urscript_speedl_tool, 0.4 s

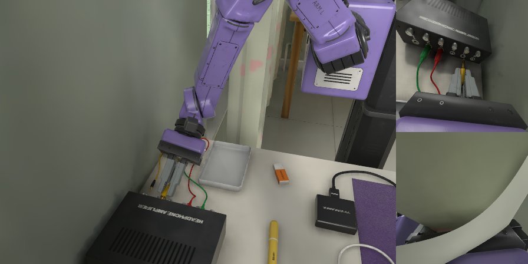R 135 187 890, -36 40 -84, -89 12 44, 94. L -73 501 491, -35 61 -72, -94 -17 31, 11. Camera 524, -1 58 81, 100 1 0

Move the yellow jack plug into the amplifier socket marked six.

speedl(in_tool([0.000, 0.000, 0.000, 0.00, 0.00, 0.00]), a=5) # right
rq_move(0) # right
speedl(in_tool([0.001, 0.042, 0.013, 0.00, -0.01, 0.01]), a=5) # left
rq_move(255) # left
